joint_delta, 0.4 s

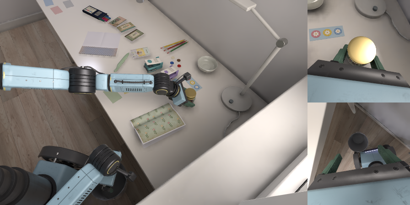R joints 59 -14 -68 54 -131 94 -118, 449 120 -9, 0 0 -100, 0 -100 0, 110. L joints 57 27 -21 33 22 -44 14, 707 505 35, 67 27 -70, 36 -93 -1, 61. Torso joints 188. Camera 597 0 758, -6 53 -85, 98 18 4

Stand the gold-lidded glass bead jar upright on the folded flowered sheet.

R500501500502500500501500 L495514503558498451512487
